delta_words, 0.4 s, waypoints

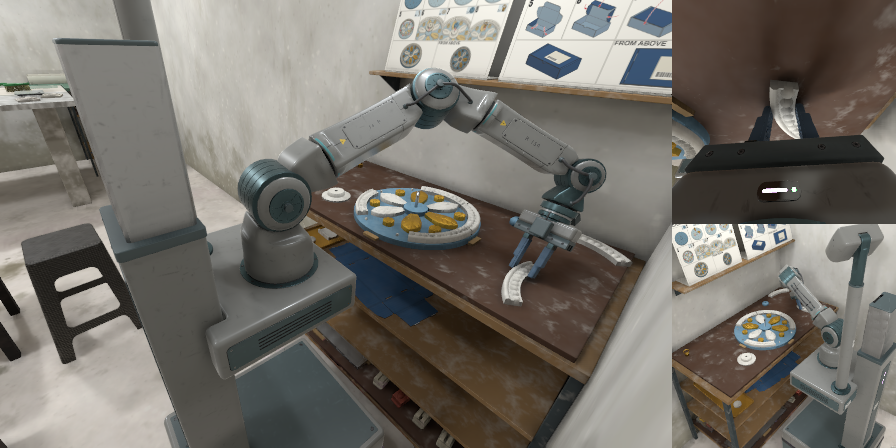R 434 425 578, -36 90 -24, 54 0 -84, 33. Base. Camera 458, 1 49 87, 100 -2 0

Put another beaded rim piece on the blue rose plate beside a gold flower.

R left 1 up 1 close 10 B500500500
